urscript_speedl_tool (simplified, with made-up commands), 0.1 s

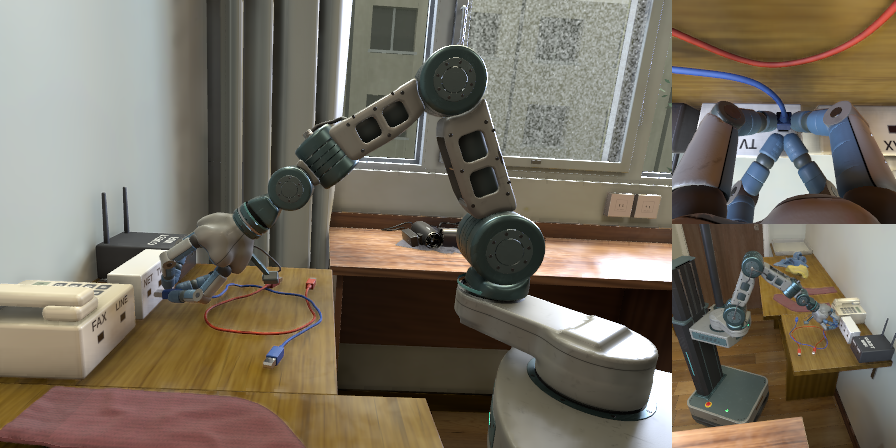R -260 266 670, -74 67 -2, -45 -52 -73, 13, tips 0 -21 156, 21 0 155, 0 10 151, -11 0 151. Base. Camera 321, 1 21 98, 100 -6 0

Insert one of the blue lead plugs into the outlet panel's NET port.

speedl(in_tool([-0.004, 0.012, 0.017, 0.00, 0.00, 0.00]), a=5)
rq_move(255)
set_thumb([0.000, 0.009, 0.003])
set_index([0.000, 0.000, 0.000])
set_middle([0.000, 0.000, 0.000])
set_ring([0.000, 0.000, 0.000])
set_base([0.000, 0.000, 0.00])
